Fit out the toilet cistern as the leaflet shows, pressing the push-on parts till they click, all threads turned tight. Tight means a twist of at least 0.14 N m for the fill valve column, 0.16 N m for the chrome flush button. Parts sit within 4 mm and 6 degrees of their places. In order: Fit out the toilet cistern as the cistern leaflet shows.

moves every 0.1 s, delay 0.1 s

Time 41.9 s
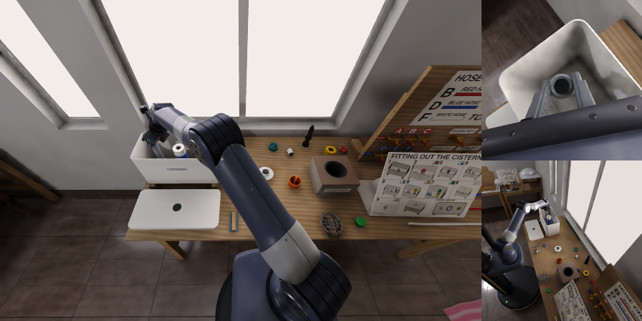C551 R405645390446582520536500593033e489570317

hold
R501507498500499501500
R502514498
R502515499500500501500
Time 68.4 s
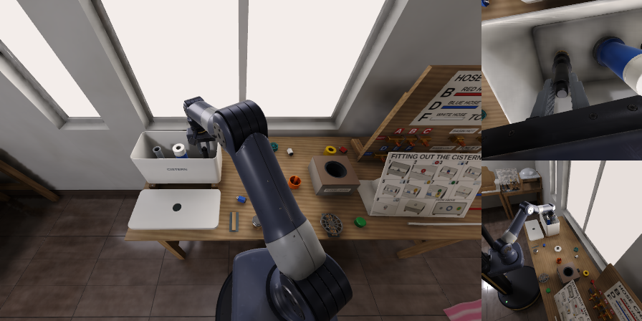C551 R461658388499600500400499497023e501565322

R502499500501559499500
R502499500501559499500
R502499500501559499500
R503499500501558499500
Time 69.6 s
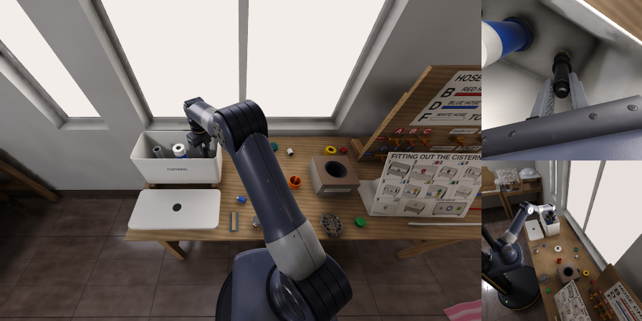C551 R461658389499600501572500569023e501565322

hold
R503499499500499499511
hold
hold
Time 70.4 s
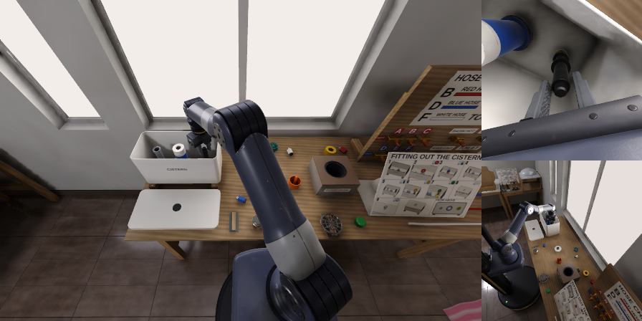C551 R461658388500600501568500574034e501565322

R501499500499443500500
R501499499499442500500
R501499499500442500500
R501499499500441500500
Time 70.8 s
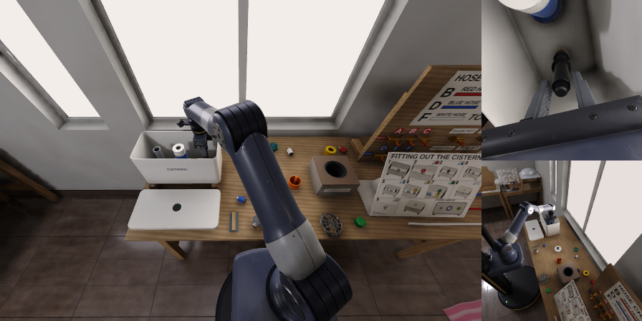C551 R461658388500600500489500599034e501565322

R501499499500442500500
R501499499500442500500
R501499499499441500500
R501499499499441500500
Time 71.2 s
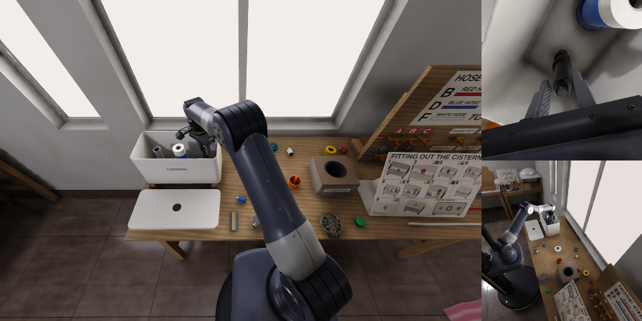C551 R461658388500600501417500555034e501565322

R501499499500441500500
R501499499500441500500
R501499499500441500500
R501499499499441500500
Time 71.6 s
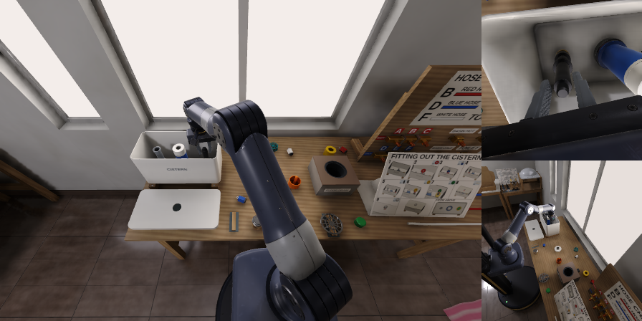C551 R461658389500600500405500470034e501565322

R501499499499442500500
R501499499500442500500
R501499499500442500500
R500499499500441500500
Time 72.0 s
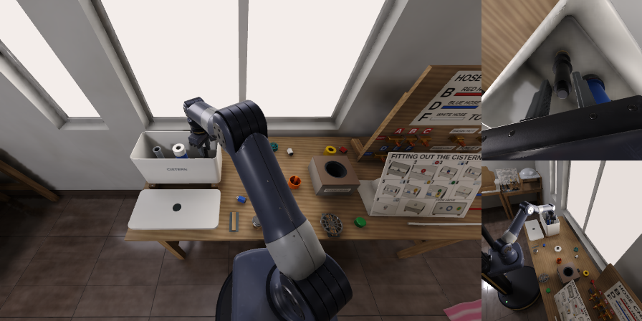C551 R461658388500600500462500407034e501565322

R500499499500441500500
R501499499500445500480
R501499499500466500500
hold
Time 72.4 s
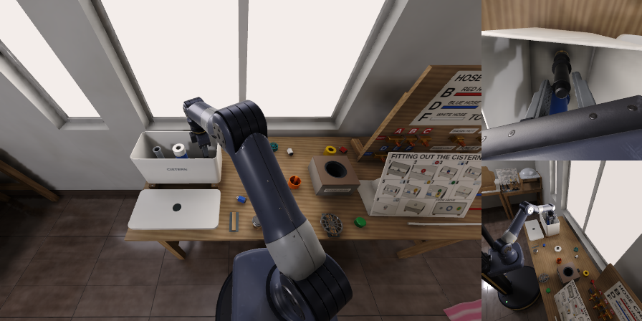C551 R461658388500600500542500409029e501565322

R501499499500498500500
R501499499500504500500
R501499499500525500500
R501499499500547500500
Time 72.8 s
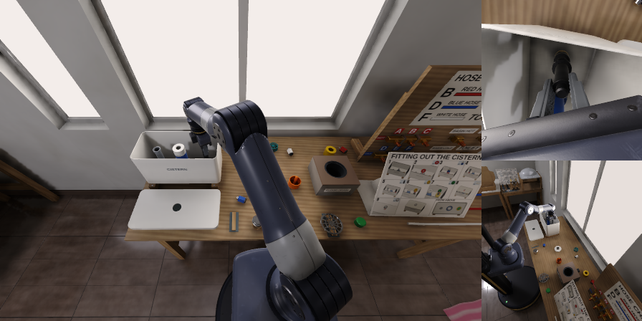C551 R461658389500600500540500408023e501565322

R501499499500557500500
R501499499501558500500
R501499499501559500500
R501499499501559500500
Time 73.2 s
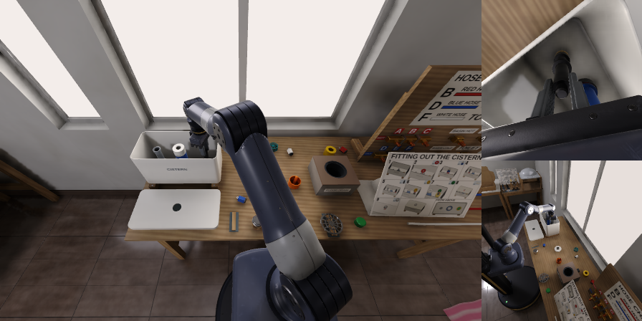C551 R461658388500600500458500409023e501565322

R501499500501558500500
R501499500501559500500
R502499500501560500500
R502499500501558499500
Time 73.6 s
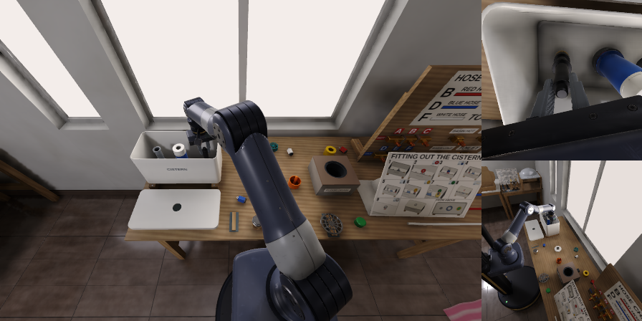C551 R461658388499600500403499476023e501565322

R502499500501558499500
R502499500501559499500
R502499500501559499500
R502499500501559499500
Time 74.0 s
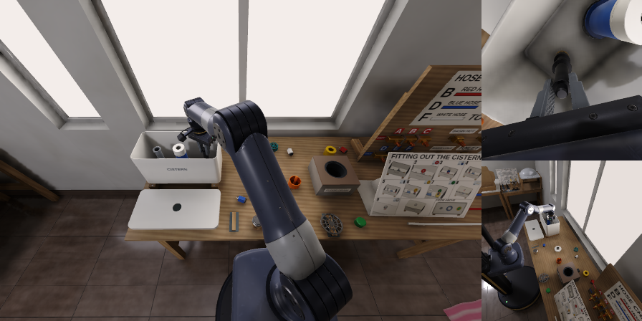C551 R461658388499600500420499560023e501565322

R503499500501558499500
R503499500501559499500
R503499499500559499500
R503499499500559499500
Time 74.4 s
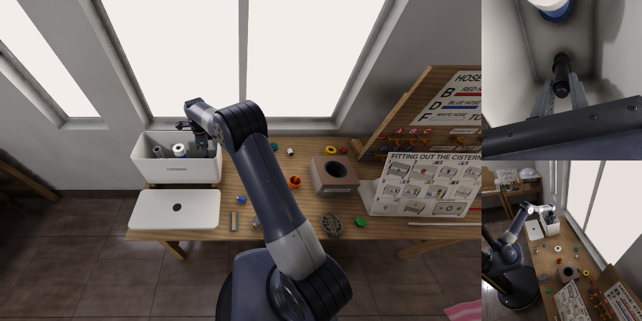C551 R461659388499600500495500600023e501565322

R503499499500559499500
R503499499500556499500
R503499499500535499500
hold
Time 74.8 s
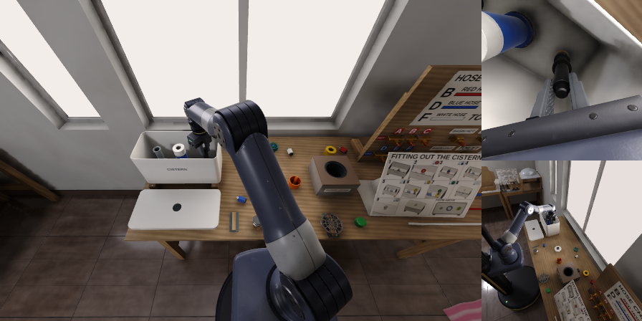C551 R461659389499600501570501572023e501565322

hold
hold
R503499498500500499511
hold
hold
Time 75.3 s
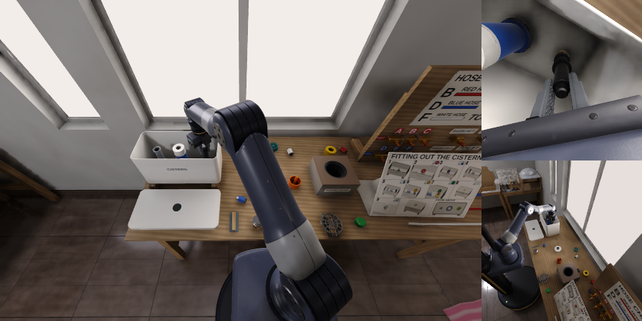C551 R461659388499600501573500568027e501565322

hold
R500499499500487500500
R500499499500466500500
R501499499500452500500
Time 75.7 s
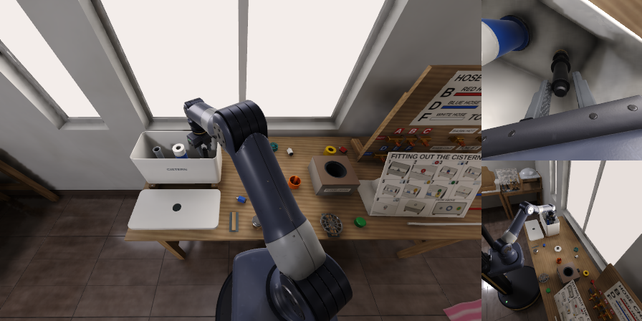C551 R461659388500600500568500574034e501565322

R501499499500447500500
R501499500500446500500
R501499499500446500500
R501499499499447500500
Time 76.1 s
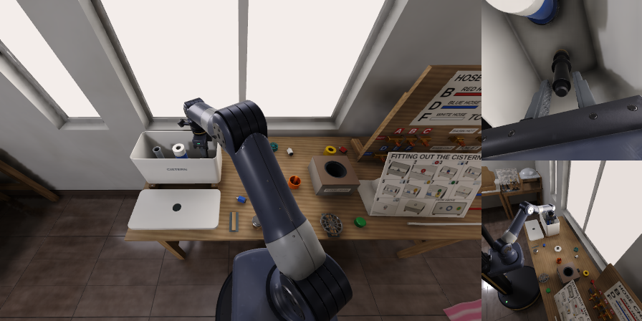C551 R461659389500600501498499600034e501565322

R501499499499447500500
R501499499500446500500
R501499499500447500500
R501499499500447500500
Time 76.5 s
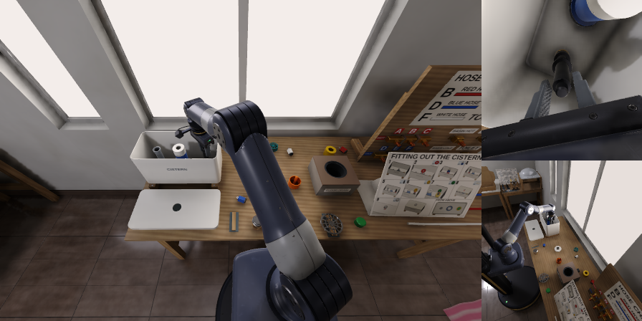C551 R461659388500600500426500568034e501565322

R501499499500447500500
R501499499500447500500
R501499499500447500500
R501499499499447500500
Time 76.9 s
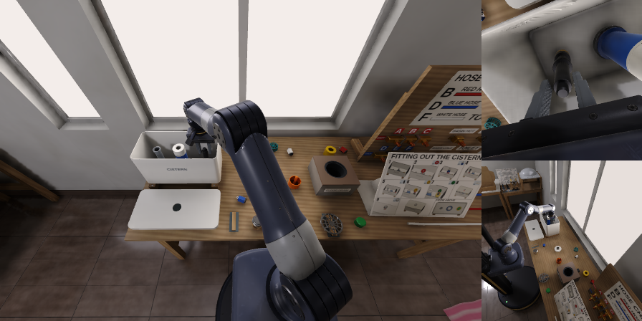C551 R461659388500600500400500494034e501565322

R501499499499446500500
R501499499500446500500
R501499499500447500500
R501499499500447500500
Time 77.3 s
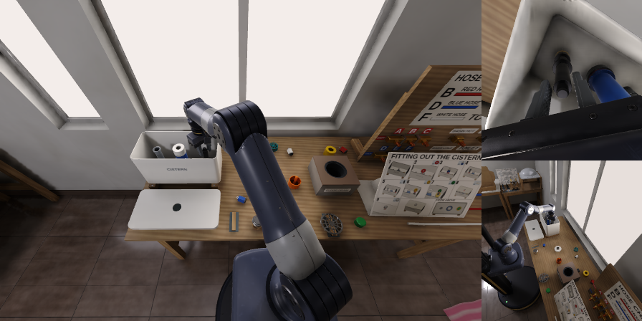C551 R461659388500600500435500424034e501565322

R501499499500448500500
R501499499500458500480
R501499499500479500500
hold
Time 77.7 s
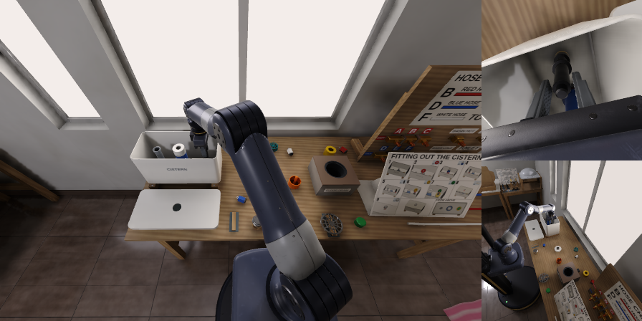C551 R461659388500600500503500400029e501565322

hold
R501499499500513500500
R501499499500535500500
R501499499500551500500
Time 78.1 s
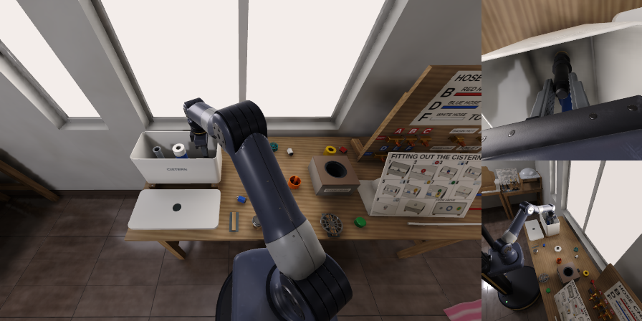C551 R461659388500600500501500400024e501565322

R501499499501555500500
R501499500501556500500
R501499500501555500500
R501499500501556500500
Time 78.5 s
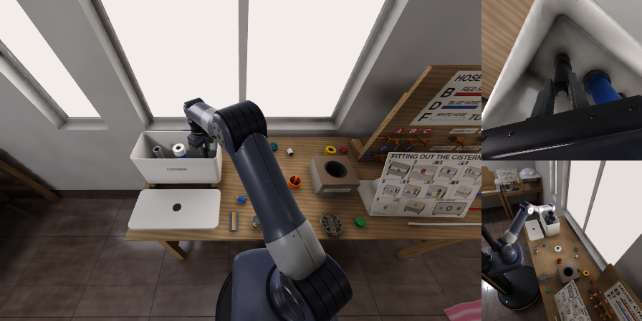C551 R461659388500600500429500430024e501566322

R501499500501557500500
R501499500501556499500
R502499500501555499500
R502499500501556499500
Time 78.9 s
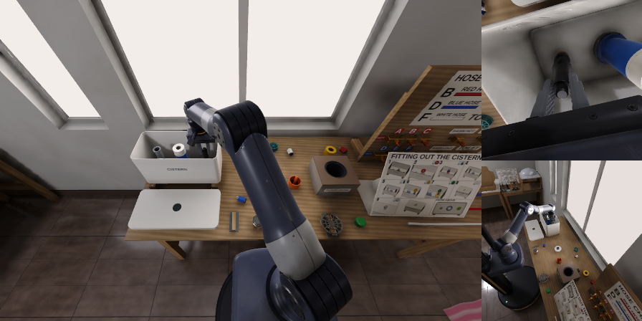C551 R461659388499600499400499505024e501566322

R502499500501556499500
R503499500501556499500
R503499500501556499500
R503499500501556499500
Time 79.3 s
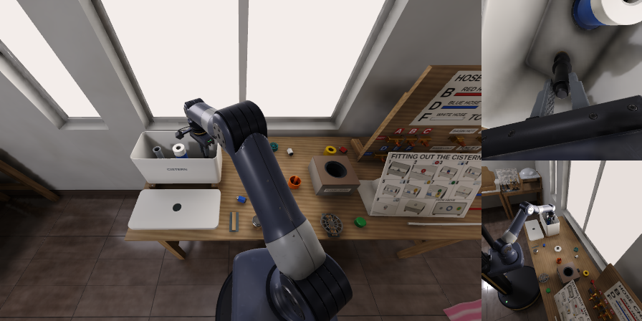C551 R461659388499600500438499578024e501566322

R503499500500556499500
R503499500500556498500
R503499499500555498500
R503499499500543499500
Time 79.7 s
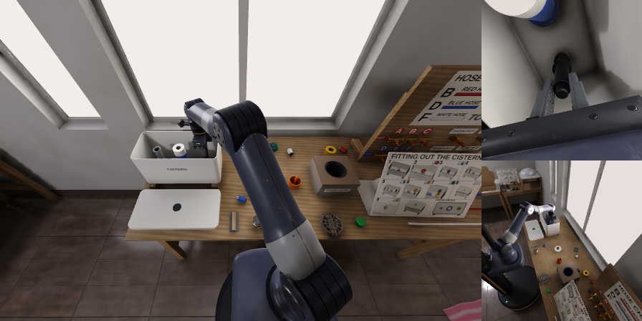C551 R461659389499600500517500598024e501566322

R503499499500521499500
hold
hold
R503499498500509500500
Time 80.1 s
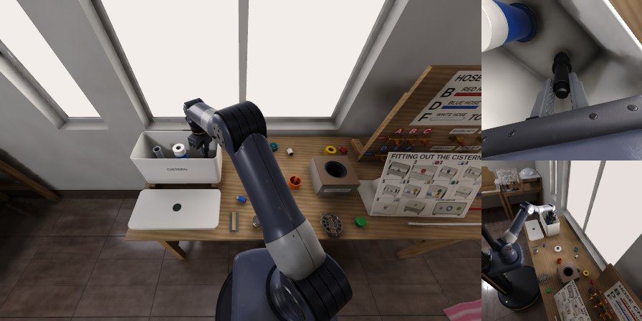C551 R461659389499600500553500585024e501566322

R503499498500515500500
R503499499500511499500
R502499499
hold
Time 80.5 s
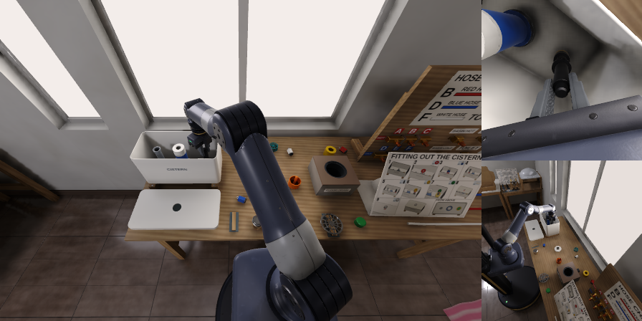C551 R461659388499600500564500577024e501566322

hold
R502499499500501500514
hold
hold
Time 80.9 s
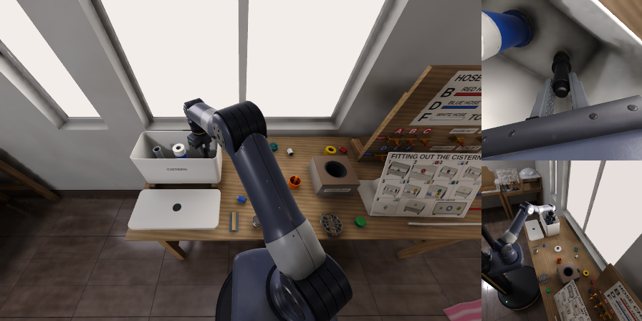C551 R461659388500600500565500576028e501566322

hold
hold
hold
hold
R501483499
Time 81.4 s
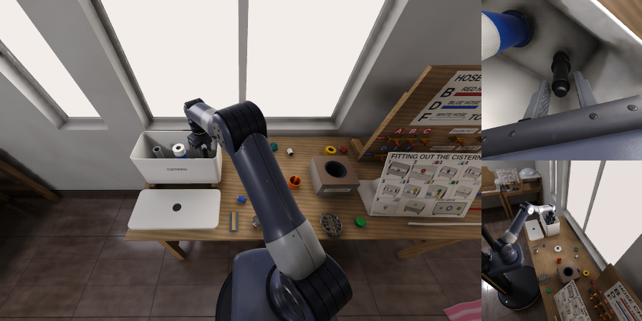C551 R461659388500600500565500576037e501566322

R502466499501499500500
R505453500501496500500
R512452501501491500540
R528462506503478500500
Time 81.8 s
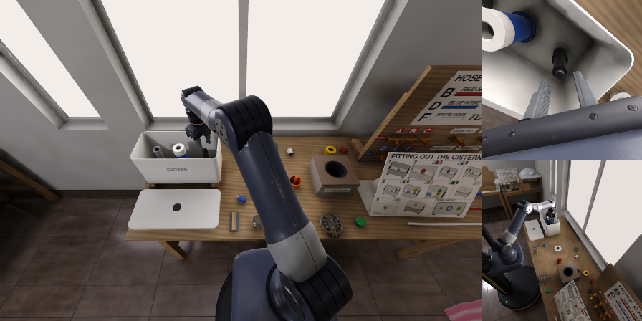C551 R463645389500600501562499578037e503561319

R544478509507465499500
R553489512512458498500
R553493513517457497500
R554495514520456494500
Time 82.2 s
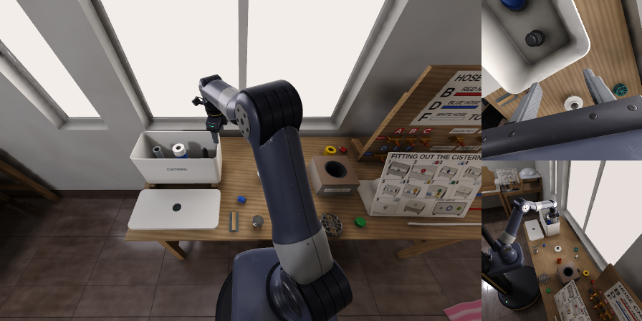C551 R481636393498599515515486598070e513550314

R554497514521456489500
R554499514520458484500
R555501513519459480500
R556505512514460476500
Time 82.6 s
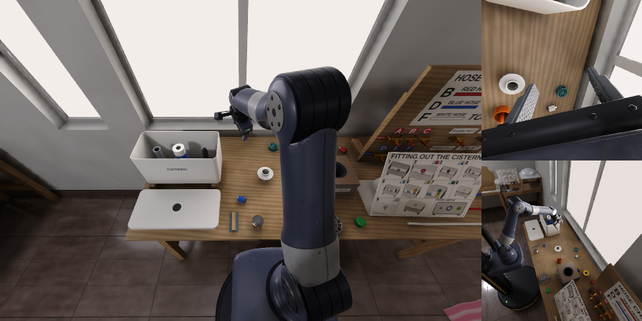C551 R505636400497590543449462577077e525541305

R555510511509463473500
R554515511503464471500
R555517509499464470500
R556515509496464470500
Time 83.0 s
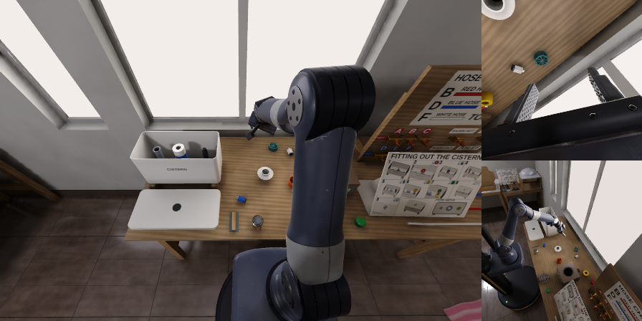C551 R528641404505585553406486531077e532540306

R555511509495465471500
R554508509493465471500
R556507508492464471500
R555508508492464473500
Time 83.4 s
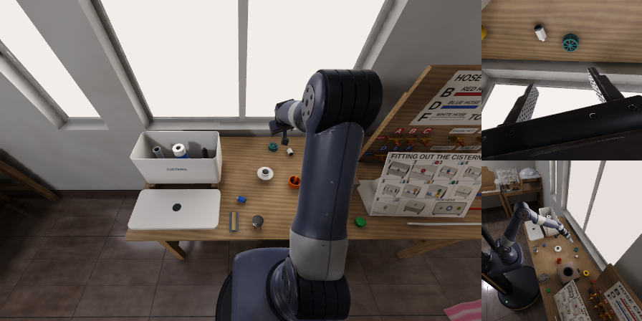C551 R552646408515585551407529478077e540544312

R555509508491464473500
R553510508490465474500
R554512508489464475500
R555512508487463476500
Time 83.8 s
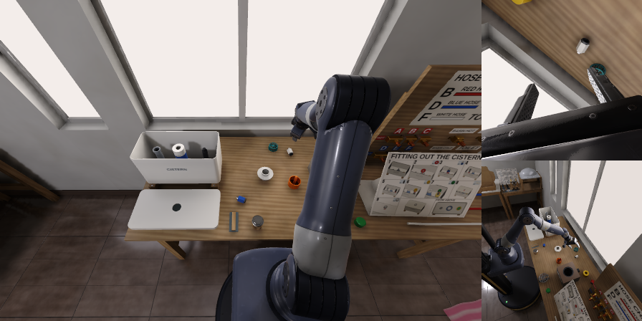C551 R576650412522585548449552431077e549549317

R553512508485464478500
R552513507483464480500
R551514506481463482500
R553514506481462484500
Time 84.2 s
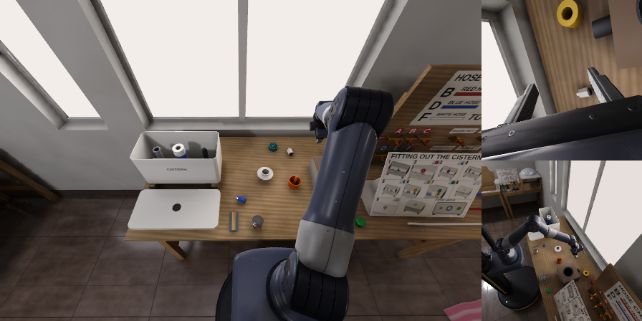C551 R599656416524588540510539408077e560558324

R553515507482461486500
R549518507484463488500
R544521507486466490500
R530524505491477494500
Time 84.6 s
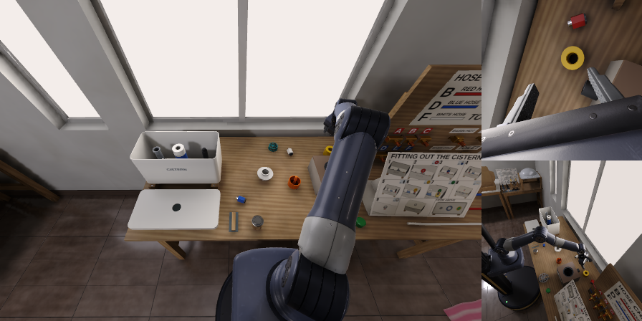C551 R621664419523593529564508424077e572574331

R516525503496489497500
R505515502499496499500
hold
hold
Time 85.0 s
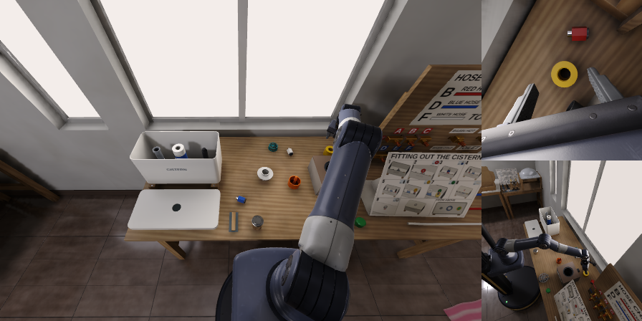C551 R628673420522594526576501435077e578588335

hold
hold
hold
R499499499
hold
R499499499
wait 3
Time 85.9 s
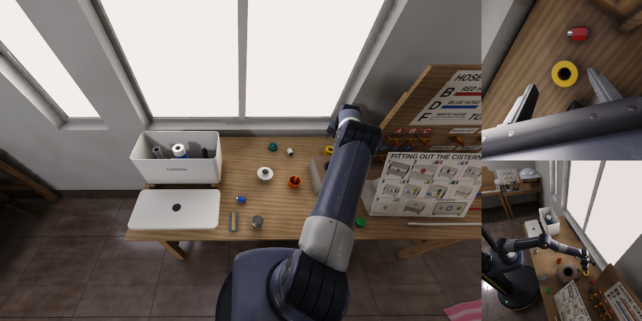C551 R627673420522594526576501435077e578588335

R500510500
R500521501
R501527501
R501526501
R501524500
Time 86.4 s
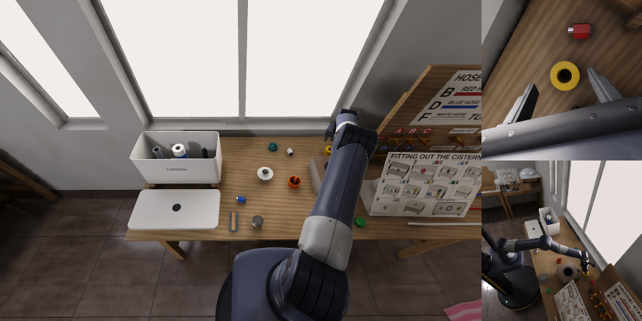C551 R628680421522594526576501435077e579593336

R501520500
R501517501
R501515501
R500509500
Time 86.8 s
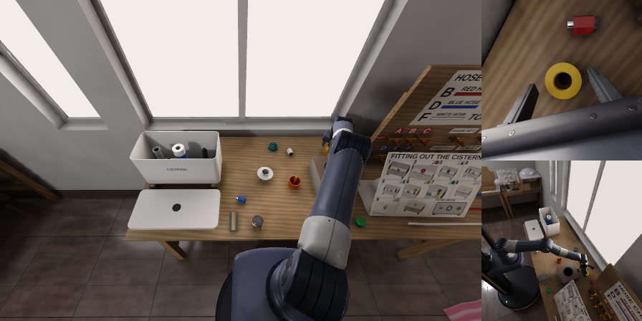C551 R628690422522594526576501435077e580600338

R500502499
hold
R500499499500500500470
hold
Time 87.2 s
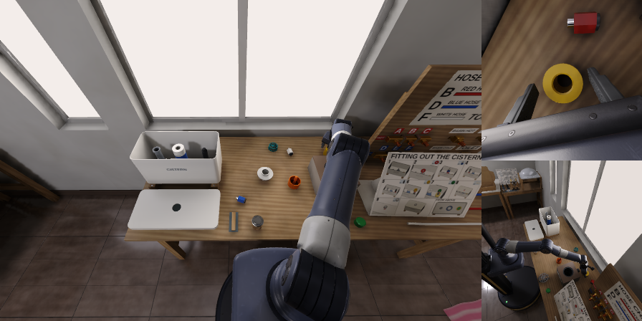C551 R628692422522594526576501435077e580602338

hold
hold
hold
hold
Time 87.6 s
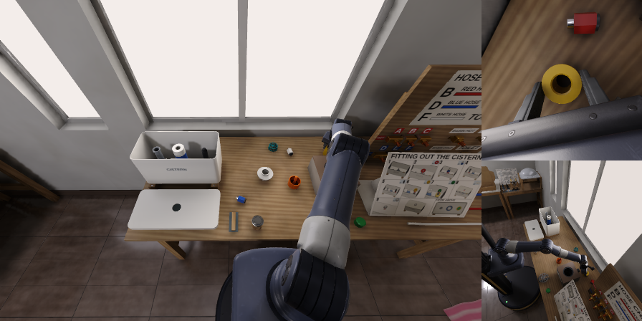C551 R628692422522594526576501435055e580603338

hold
R500499499500500500490
hold
hold
hold
R499499499
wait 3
R500484499
R500467499
R499454499
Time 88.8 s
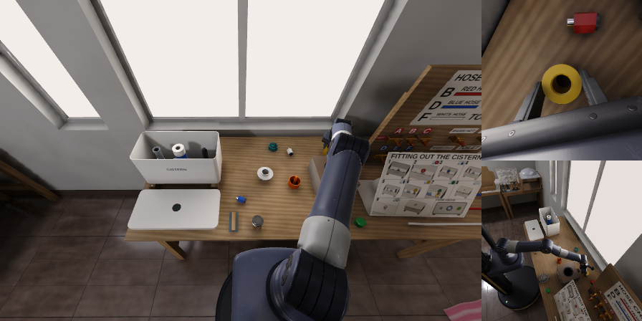C551 R628690422522594526576500435055e580601338

R496451498
R485451495
R473457491
R461469488
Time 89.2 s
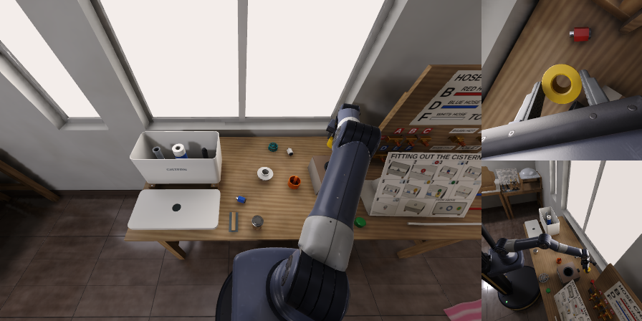C551 R625670421522594527576501435055e577586334

R455478487
R452481485
R452481485
R452481485
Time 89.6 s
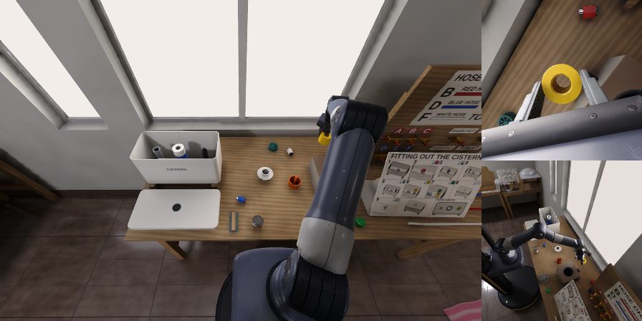C551 R607659416522594527576501435055e566567329

R452481485
R452481485
R452482485
R452482485
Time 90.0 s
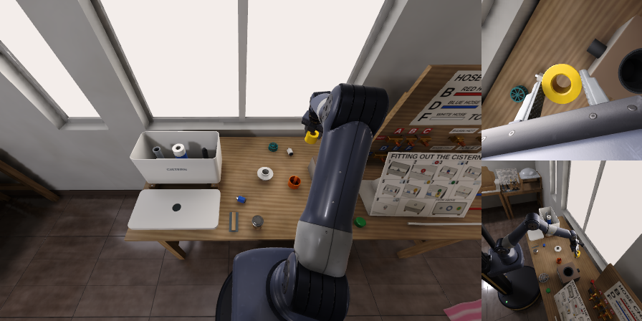C551 R586651410522594527576501435055e555555323

R453481485
R453481485
R453481485500500500500
R453482485
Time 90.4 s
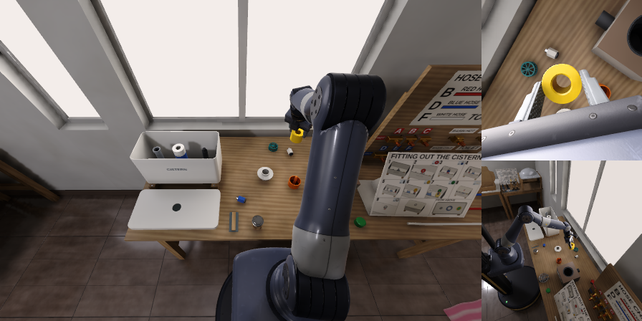C551 R565643403522594526576501435055e545546315

R452481485
R453482486
R453482485
R454482485
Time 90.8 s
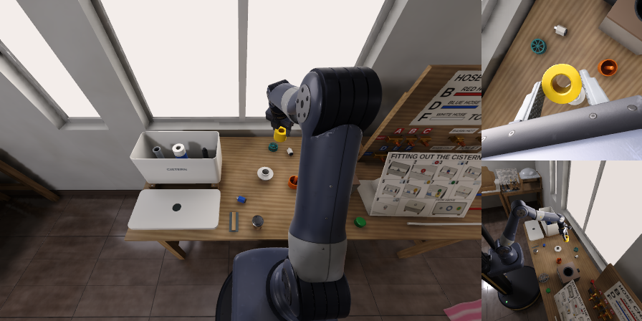C551 R544635397522594527576500435055e536541308

R455482486
R462485488
R473489491
R485494495
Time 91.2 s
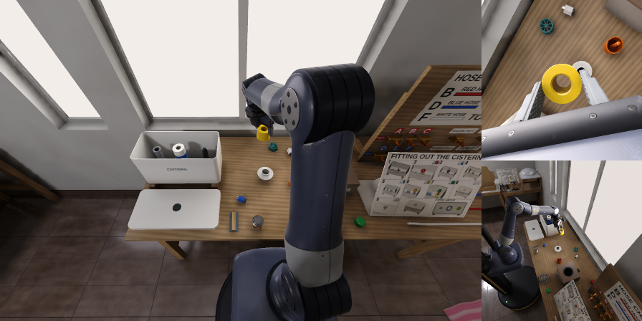C551 R525628392522594526576500435055e529538302

hold
R501499499
hold
hold
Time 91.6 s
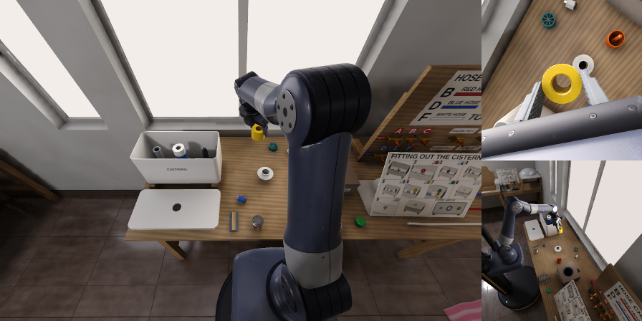C551 R521627391522594526576500435055e528538301

hold
hold
R502500499
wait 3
B500503500
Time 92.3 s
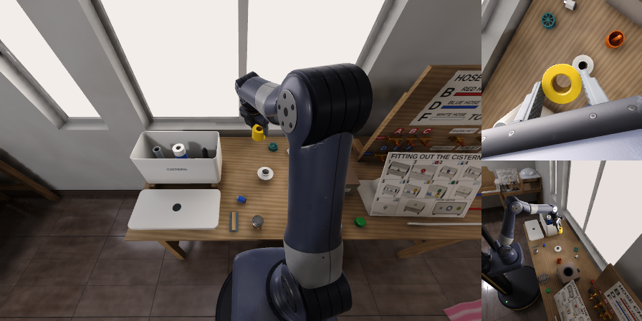C551 R521627391522594526576500435055e528538301

B500512500
B499526500
B498538500
B498549499
